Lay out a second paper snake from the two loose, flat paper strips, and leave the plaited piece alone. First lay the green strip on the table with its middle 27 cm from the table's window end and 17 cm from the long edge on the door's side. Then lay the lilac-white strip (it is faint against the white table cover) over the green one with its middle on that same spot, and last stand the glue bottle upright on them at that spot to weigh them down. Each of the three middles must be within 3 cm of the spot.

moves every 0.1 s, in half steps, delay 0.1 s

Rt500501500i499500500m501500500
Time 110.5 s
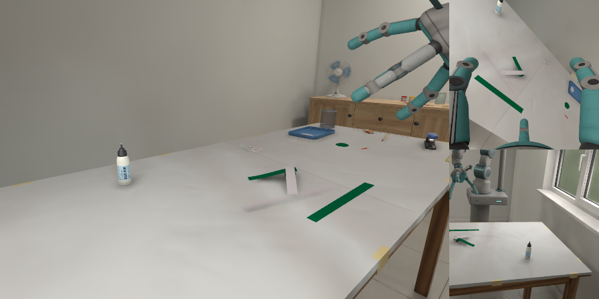C516 R576505389443559557561484578184t500394679i591553679m409553679e610403262

R497506507494504501500t500512500i490494500m510494500
R490514515486512504500
R484528528474522507500t500511499i491495499m509495499
R480546540463530508500t500507499i491495499m509495499
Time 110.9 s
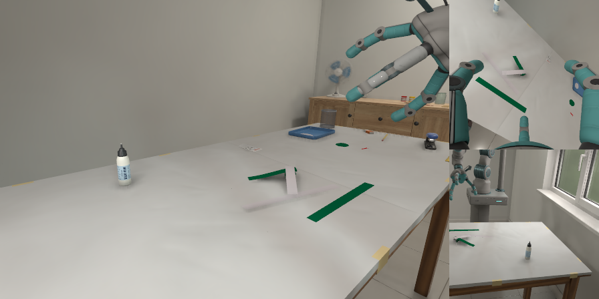C516 R575506391445562556564489576172t500404679i583548680m417548680e610403265

R476564545459536509500t500506500i490495500m510495500
R476580545460538508500t500506500i490494500m510494500
R478590541466536506500t500506500i489494500m511494500
R481598537473532505500t500507500i490494500m510494500
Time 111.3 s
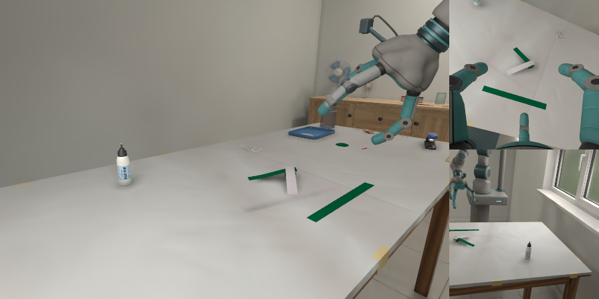C516 R570523401455576547583517553147t500413679i571541679m429541679e608402284

R481598535477528505500t500507500i491495500m509495500
R484594531481524504500t500508500i496497500m504497500
R488578523487518501500t500509500i497498500m503498500
R492554514493510500500t500509500
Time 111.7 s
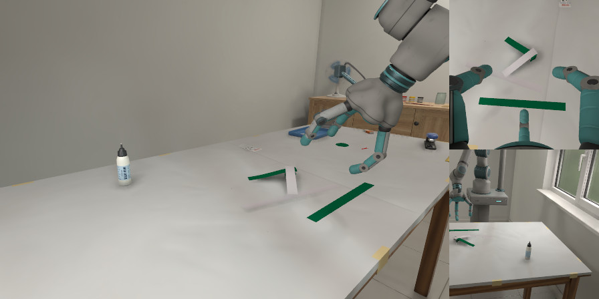C516 R566545409461582541591527532127t500423679i562536679m438536679e602408306

R496530509498506501500t500504500i489494499m511494499
Rt500502500i499499500m501500500
Rt500499500i498499500m502499500
Rt500502500i505503500m495503500
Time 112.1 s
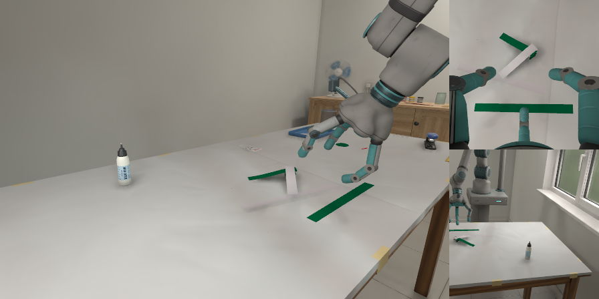C516 R565551410462583541592528528115t500429679i556533679m444533679e599412313

Ri503502500
R500514500
R500534500
R502540499
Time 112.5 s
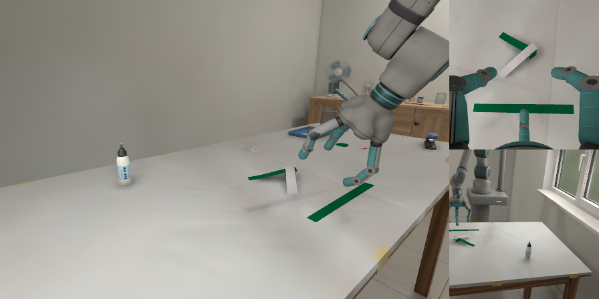C516 R565553410462583541592528528119t500430679i560535679m440535678e599412314

R502534499
R500526500
R498520497
R490510483500496500500
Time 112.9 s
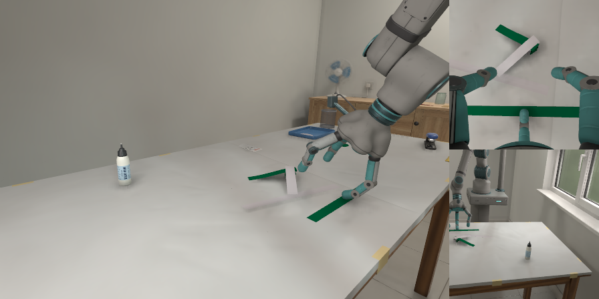C516 R566560410462583541592528528120t500430679i560535679m440535678e599416319

R476504461499492498500m499500501
R461504439499488498500
R453502426497484499500m496500501
R447502420498482501500m495501501
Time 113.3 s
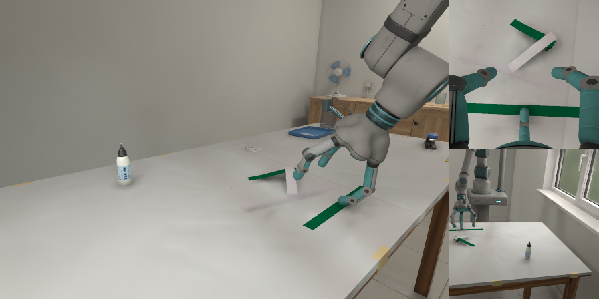C516 R559561400461584538590527534117t500430679i560535679m443534679e598415316

R444502419498482501500
R441504421497480499500m494501500
R440504424497478499500m493501500
R438502425498476501500
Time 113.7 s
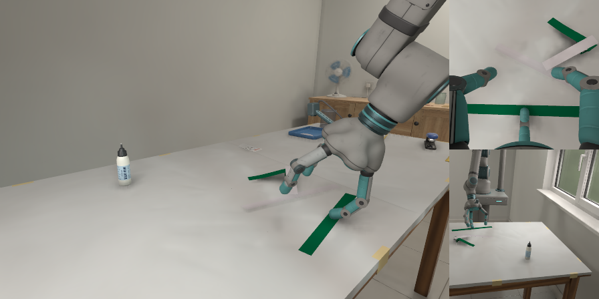C516 R548561385457584533586526545117t500430679i560535679m443534679e595412308

R435502427498476501500m492502500
R432502429498476501500
R430504430499474503500
R429504433498472504500m493501501
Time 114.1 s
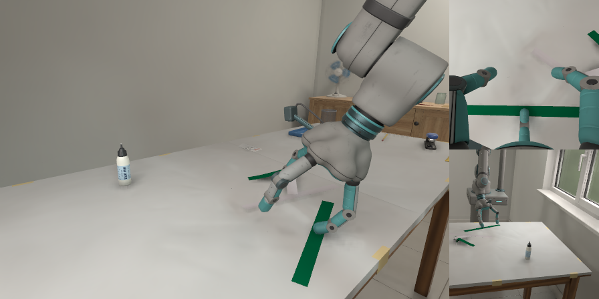C516 R532561368453585523575525561119t500430679i560535679m441535678e591411303

R427502434498472504500m492501501
R424502436498474504500
R423504439498474504500m492500501
R421504443498472504500
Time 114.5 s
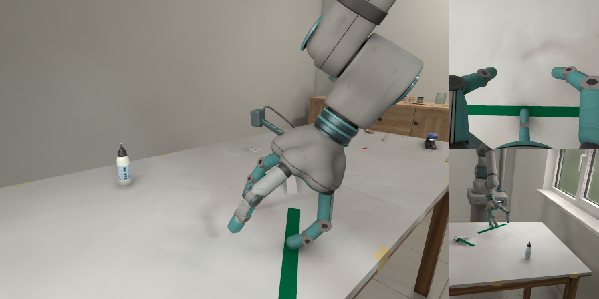C516 R515561354449585513561525575119t500430679i560535679m440536679e586412300

R419504444499472505500
R416504446499474505500
R414504451499474505500
R414504454497474507500
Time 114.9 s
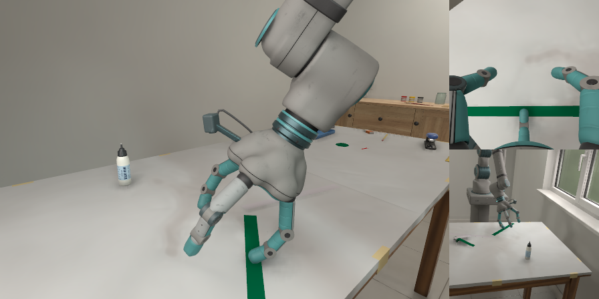C516 R497561342447585502544526586120t500430679i560535679m439534679e578413299

R413504457497476507500
R424504464497480507500
R441504472499484505500
R464504482499490505500m495502500
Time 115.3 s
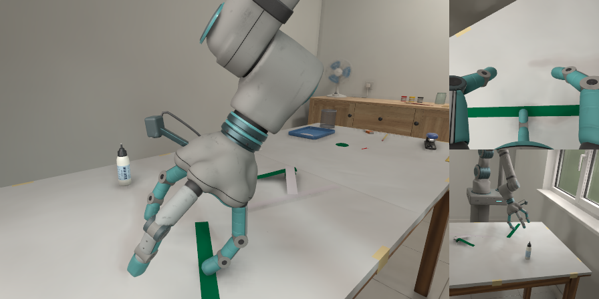C516 R480561334446584493529527592120t500430679i560535679m438534679e569417299

R483506491m495503500
Rm496503500
hold
Rm496504501
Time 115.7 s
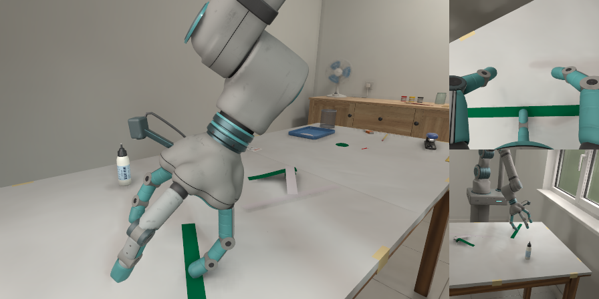C516 R477561333446584491526527593120t500430679i560535679m438534679e567419299

R500490500m496504501
R500466500
R510444513499502503500m500501500
R526436531498504501500m504499499
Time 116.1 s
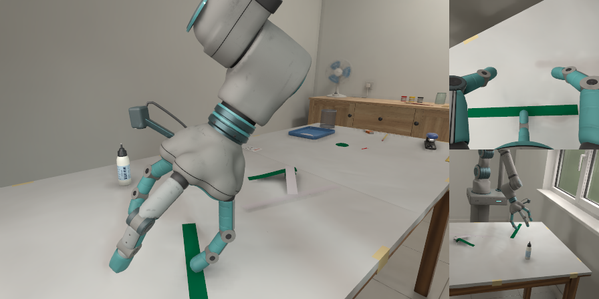C516 R477556333445583491526528592123t500430679i560535679m435537680e569417298

R543450556498510501500m505498499
R561474578500514500500
R573490589500516500500
R574496591500518500500
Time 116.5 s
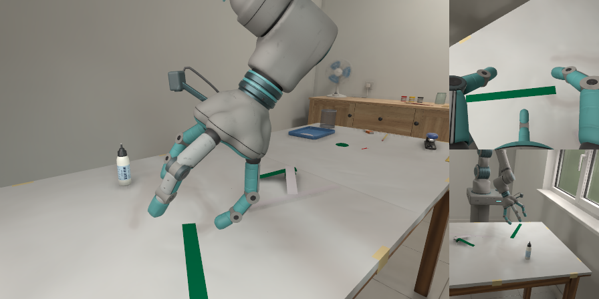C516 R488547347444582495533528590120t500431679i560535679m439535679e578412297

R574496591502518499500
R573498589502516499500
R571500590500516500500
R572504592500518500500
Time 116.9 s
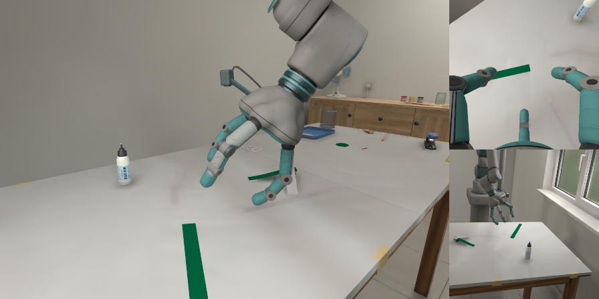C516 R505546368443582502545529585120t500431679i560535679m439535679e584412303

R574504591502518499500
R574506591502516499500
R573508589502516499500
R571508590500518500500
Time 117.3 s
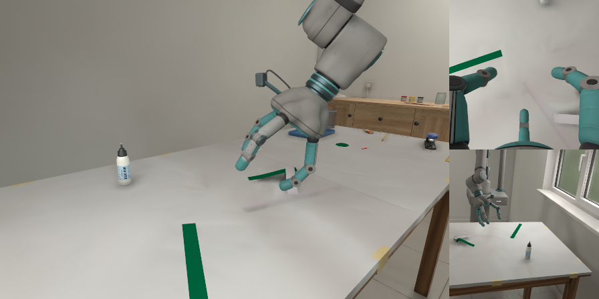C516 R522547389443582510555529578120t500431679i560535679m439535679e588414311

R571508590500518500500
R569510587502518499500
R557508571502514499500
R540504551502510499500
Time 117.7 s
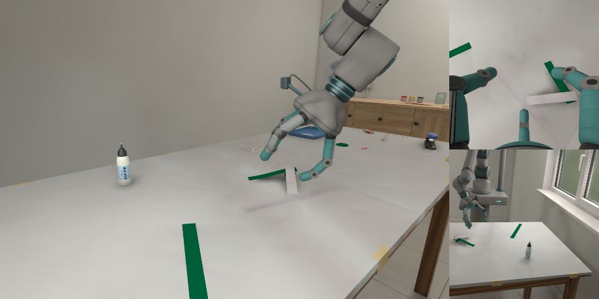C516 R537549408445582517565529570120t500431679i560535679m439535678e592418320

R522502529502506499500
R509502511
hold
hold
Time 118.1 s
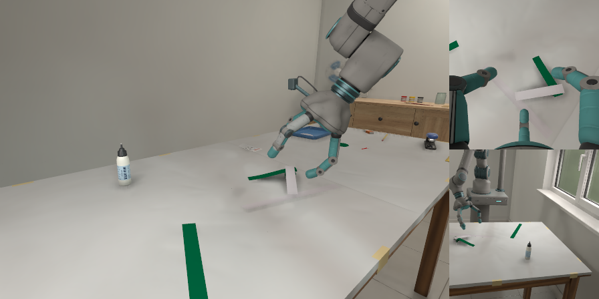C516 R542550414446582519567529568120t500431679i560535679m439535679e594420324

hold
hold
R500520500e495504515
R500542500
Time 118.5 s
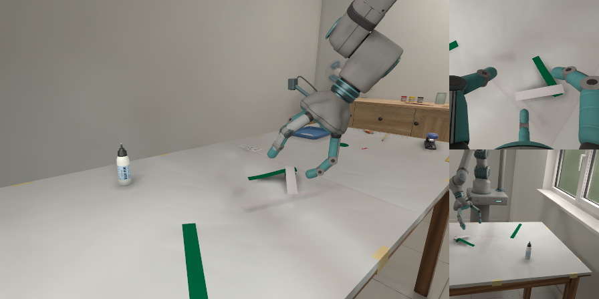C516 R542550414446582519567529569120t500431679i560535679m439535679e593420324

R499544498
R500532500
R500524500
R496518493
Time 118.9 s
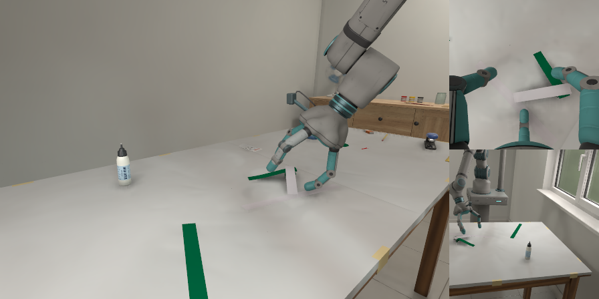C516 R542559414446582519567529568120t500431679i560535679m439535678e592424329

R481508476500498500500
R465504458500496500500
R453504442500494500500m498500501
R446502434499494498500m496500501
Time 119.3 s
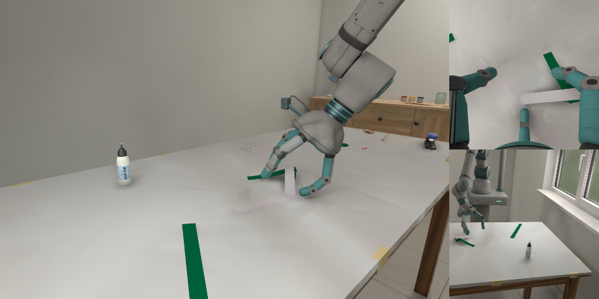C516 R538561409446582518566528570118t500431679i560535679m442535678e590423328

R444502431499494498500
R444502431498492501500m495501501
R448502433498492501500
R451502438498492501500m494501500
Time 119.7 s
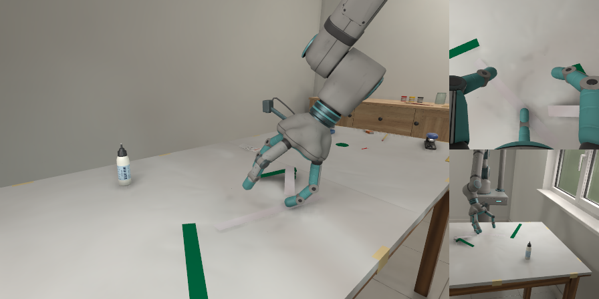C516 R524561392446583515562527573118t500430679i560535679m442534679e586420321

R458504446498492501500m494501500
R463504454498494501500
R466504455498496501500
R463504454499494503500m494501500
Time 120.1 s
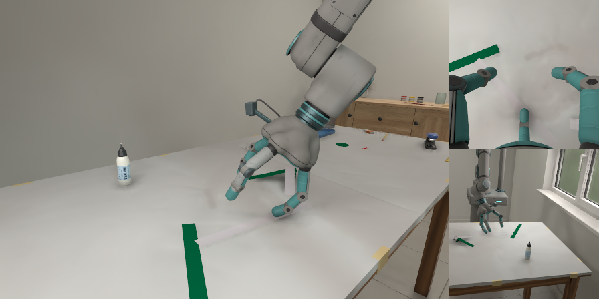C516 R515561381446583512559527576119t500430679i560535679m441535679e582418315

R455504445499492503500m493501500
R449504435498492501500
R446504430498492501500
R443504429499490503500
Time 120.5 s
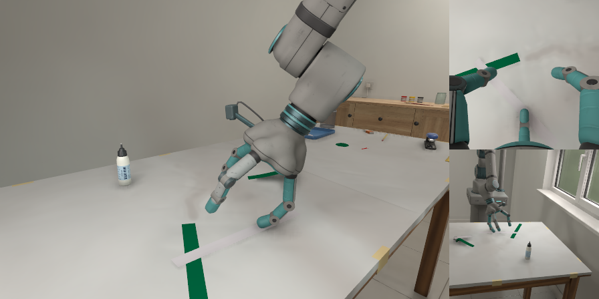C516 R505561369446584509555527579119t500430679i560535679m440535678e579417311

R443504429499490503500m493500501
R445504428499490503500
R445504428498490504500
R446504430497492502500
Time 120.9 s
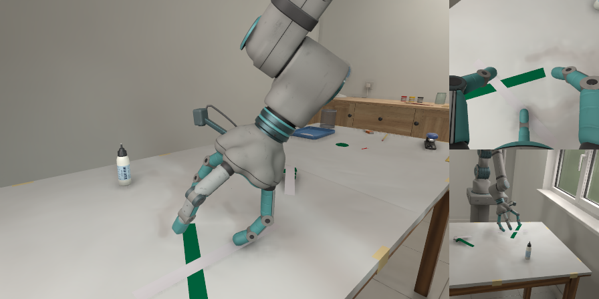C516 R494561356445584506549526583119t500430679i560535679m440535679e574417305

R455504441497494502500m493501501
R467504457499494503500
R481504476
R492506491498500504500
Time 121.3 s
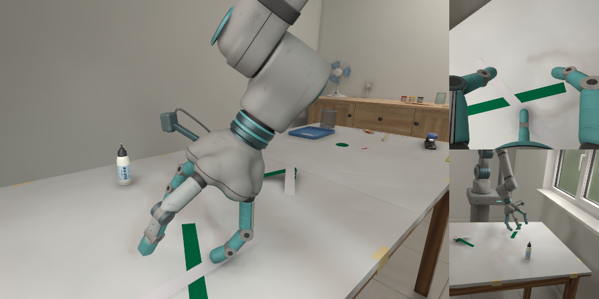C516 R484561343445584502544526586120t500430679i560535679m439535679e570417300

R498506497
hold
R499502498t500506500i495497500m502498500
R499484498t500512500i490494500m509494500
R498462501t500512500i490494500m510495500
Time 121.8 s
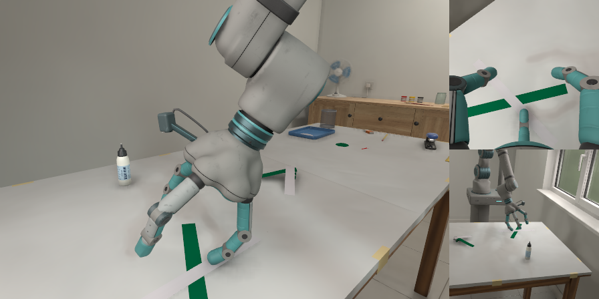C516 R483560342445584502544527586120t500430679i560535679m439535679e570417300

R490440518499502503500t500512500i490494500m510495500
R482438536500504500500t500512500i490494500m511495500
R471456564500506500500t500512500i490494500m511494500
R458478586501508502500t500510500i490494500m511494500
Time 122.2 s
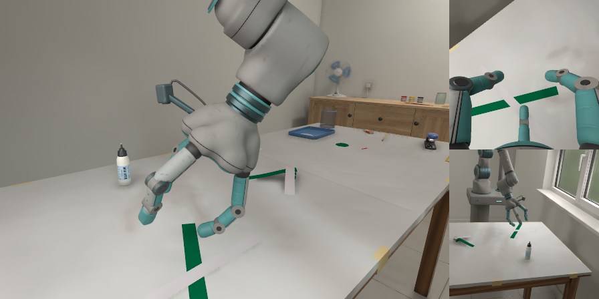C516 R481549346444583503545528585090t500447679i548528679m450528679e574413297

R456492597501510502500t500505500i496498500m505497500
R454494598501510502500t500503500i496498500m505497500
R455494600502510503500t500503499i497498499m504498498
R454494598502510503500t500507498i492495498m509495497
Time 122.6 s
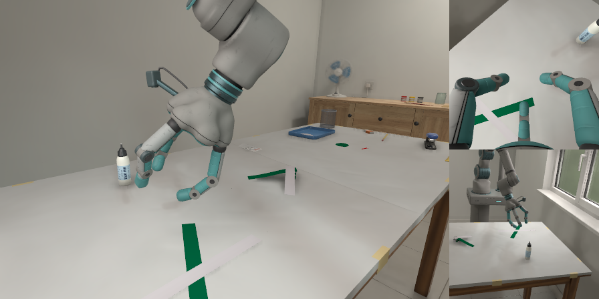C516 R472546367444583506550528582071t500456679i539523679m460523679e567418305

R452494599502512503500t500502499i498499499m503498499
R453494596502510503500t500504499i495497499m506497499
R454492598502510503500t500496502i503502502m497502502
R454494598502510503500
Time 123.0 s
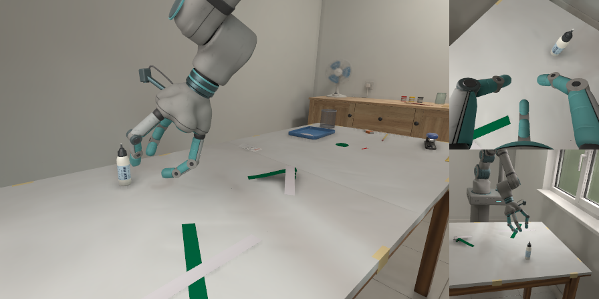C516 R462545389443582510556529578059t500461677i535520677m466520677e560428315

R455494595502510503500t500496501i503502501
R459494588502510503500
R468494566502508503500m499500500
R477498544
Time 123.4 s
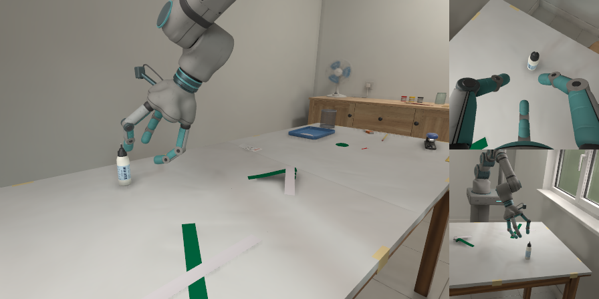C516 R453544408443581514560530574065t500457679i537521679m464521679e553442325

R489498521501502502500
R497498507501502502500
hold
hold
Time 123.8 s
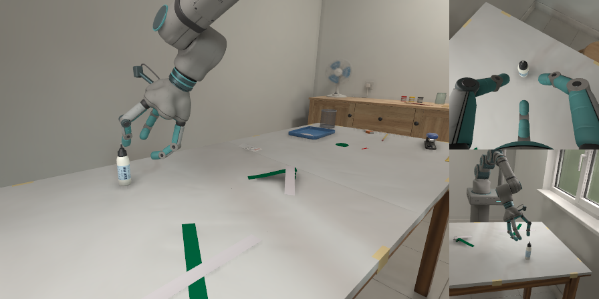C516 R449543416443580516562530572066t500457679i537521679m463521679e551447328

R489516502
R477534505
R469550507
R464552510
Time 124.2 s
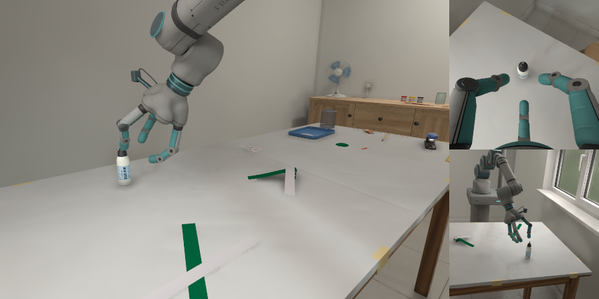C516 R447548417443581516562530572066t500457679i537521679m463521679e549451329

R467548508
R474536507
R480526505
R486524504
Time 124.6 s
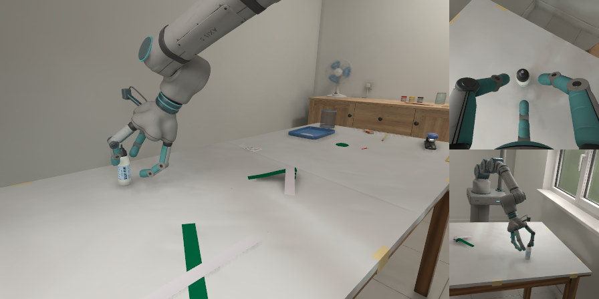C516 R440558419443581516562530572066t500457679i537521679m463521679e544464331

R492512502
R498504501
hold
hold
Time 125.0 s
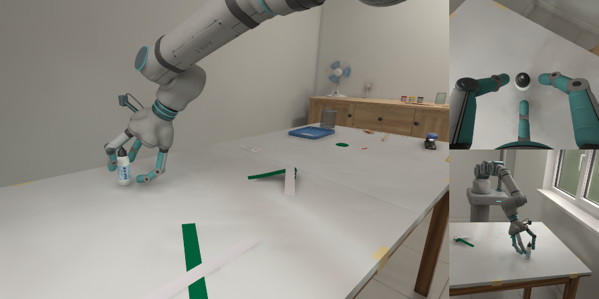C516 R438561420443580516562530572066t500457679i537521679m463521679e543469332

Rt500505500i495497500m505497500
Rt500511500i490494500m511494500
Rt500511500i490494500
Rt500512500i490494500m511494500
Rt500511500i490494500m509495500
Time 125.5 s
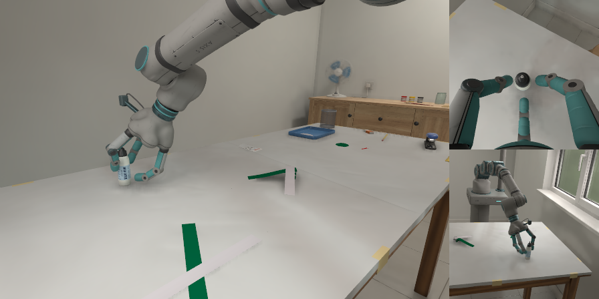C516 R438561420443580516562530572048t500466679i529517679m471517679e543468332

Rt500503499i496498498m505497498
Rt500499500i499500500m504498500
Rt500503499i497497498m503498499
Rt500507498i493495498m506496498
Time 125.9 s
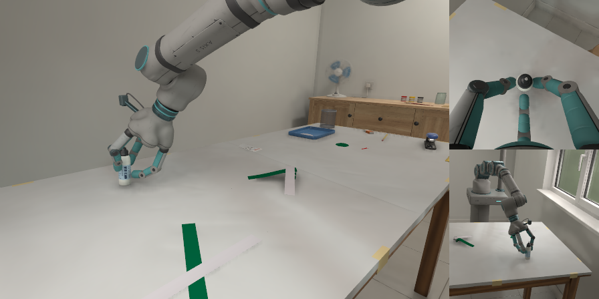C516 R438561420443580516562530572034t500472679i523514678m479512678e543468332

Rt500511496i490493495m509495495
R500496500t500509496i490493495
R500474500i491491495m505497497
R500450500t500508497
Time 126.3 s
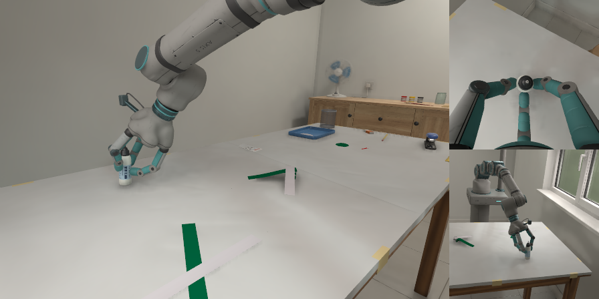C516 R438561420443580516562530572026t500475678i521515678m485508676e543468332

R500440500i494490496
R502452499
R500470500
Ri495489496m501500500
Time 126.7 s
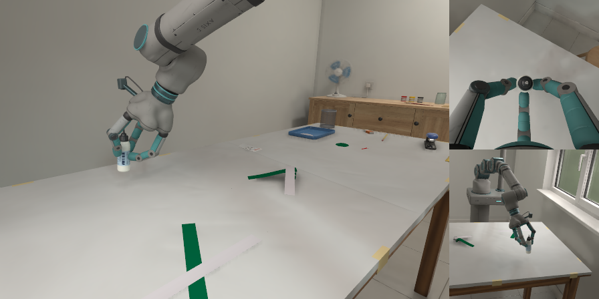C516 R438550420443580516562530572023t500475679i520515678m487507674e544462330

hold
hold
R512498481
R527498460500498500500
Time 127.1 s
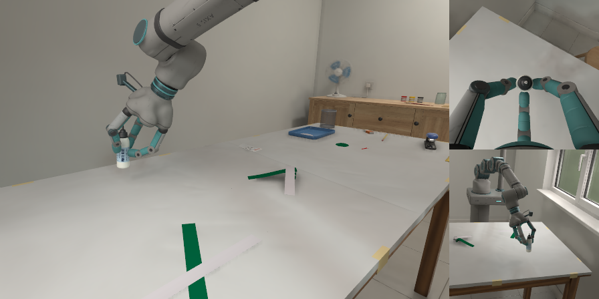C516 R438548420443580516562530572023t500475679i521514678m488507675e544462330

R539496441500496500500
R550498428500494500500
R554498419500494500500i495489495
R556498415499494498500
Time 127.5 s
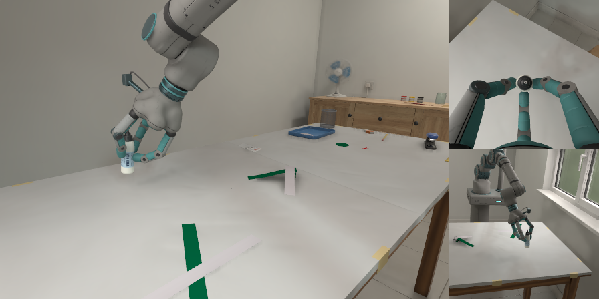C516 R446548407442580515560530574023t500475679i521514678m488507675e550445324

R559498413499492498500
R559498413499492498500
R558498414498494497500
R558498414498494497500
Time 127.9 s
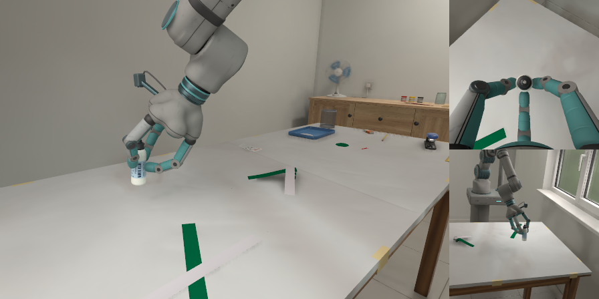C516 R457548390441580513557530577024t500475679i522513678m488507674e559430315

R557500412497492499500e537450464
R557498412497492499500
R558498414499492498500
R558498414499492498500
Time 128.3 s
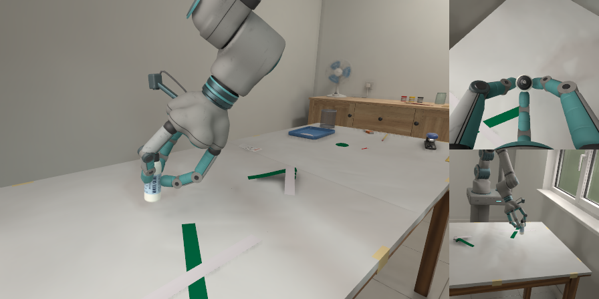C516 R472548368441580510553529579024t500475679i522513678m488507674e568418306

R557500412497492499500
R557498412497492499500
R554502416497494499500
R550508423497494499500
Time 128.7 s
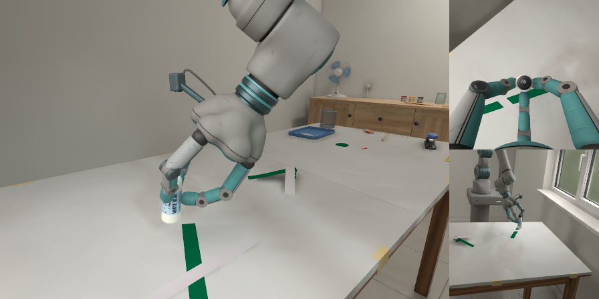C516 R485547348441580507549529582024t500475679i522513678m488507674e578411296

R537526445
R520542467499496498500
R508546486
R502540496498498501500
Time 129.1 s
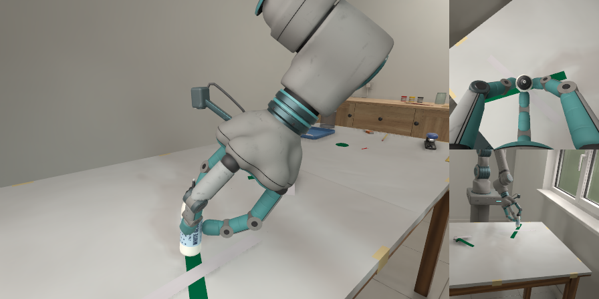C516 R493553336441581505547529583024t500475679i522513678m488507674e582410293

R502530499i494490496
R500522500
R498512501
hold
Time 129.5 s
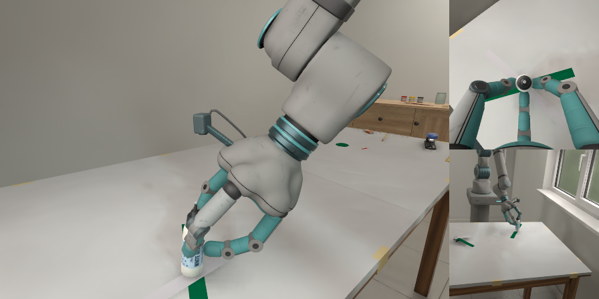C516 R494560335441580504546530583024t500475679i522513678m488507674e579414296

hold
R502500499i494492497
Rt500503499i498496499
R503500501t500499500i501500500m499500500
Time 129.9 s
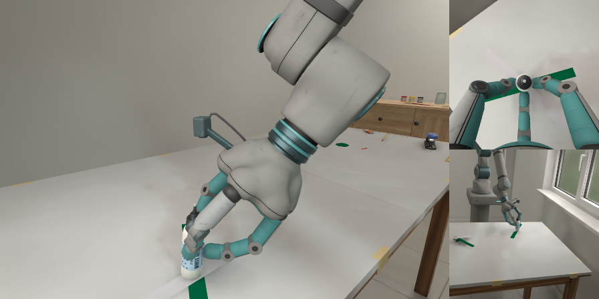C516 R494561335441580504546530583024t500475679i522513679m488507674e579414297

R504498500t500497500i502501499m497502500
R513482499t500495499i504502499m495503500
R522462498t500486500i513507500m483510503
R527448498t500475500i523513500m472516504
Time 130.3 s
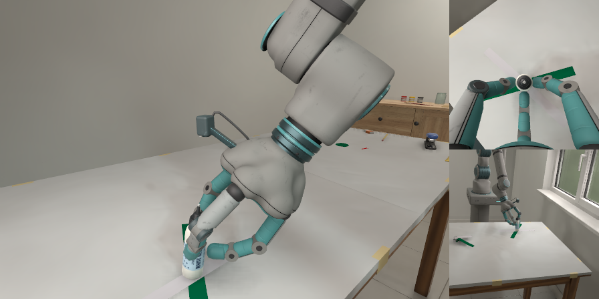C516 R495559335441580504546530583029t500472679i524515678m486509674e580413296

R531442498t500470501i529517501m464521504
R532428499t500470500i526515500m467519502
R529414499m478513501
R527408498m488507500
